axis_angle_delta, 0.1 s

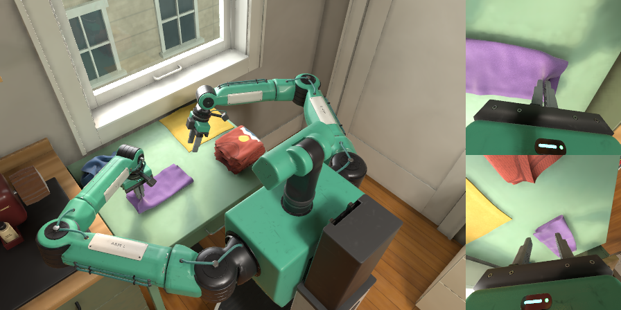R 609 -52 883, -1 37 -93, -94 31 13, 49. L 593 209 799, 0 2 -100, -4 100 2, 4. Base. Camera -249 470 1912, 51 -44 -74, -64 -77 1

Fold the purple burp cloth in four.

right position: 0.0 0.0 0.0
left position: 0.0 -1.1 2.0; rotation: 1.00 0.06 -0.01 2.6; gripper: 0.0
base: 0.0 0.0 0.0
